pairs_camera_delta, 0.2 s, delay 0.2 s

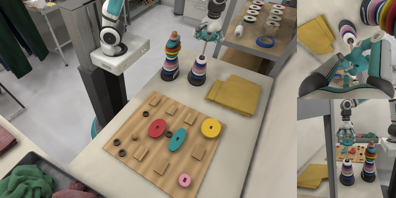R 316 -310 964, 4 56 83, 29 -80 53, 100, tips 0 28 100, 26 -8 108, 41 56 146, -45 61 146, -26 -8 108. Base. Camera 842, 0 -65 -76

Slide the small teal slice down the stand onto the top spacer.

position x=-2 y=+9 z=+11 rotation rx=+0.3 ry=+0.8 rz=+0.8 grip=-15 thumb thumb_x=+0 thumb_y=-1 thumb_z=+1 index index_x=-1 index_y=+0 index_z=+1 middle middle_x=-11 middle_y=-1 middle_z=+0 ring ring_x=+12 ring_y=-3 ring_z=+1 little little_x=+1 little_y=+1 little_z=+0 | base forward=+0 left=+0 turn_left=+0.0
